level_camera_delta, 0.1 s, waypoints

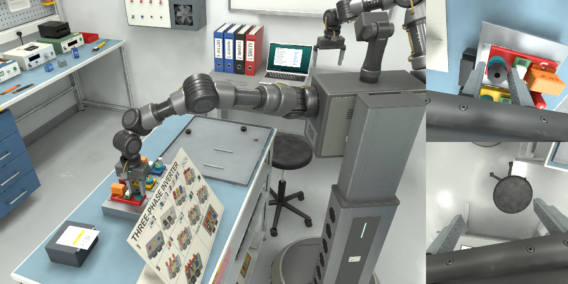R 518 581 1523, 0 100 0, -100 0 -5, 110. L -301 822 932, 0 100 0, -96 0 27, 37. Base. Camera 928, -2 55 83, 100 3 0

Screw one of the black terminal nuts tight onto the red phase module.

R500500500 L499501501500438499500 B500500500
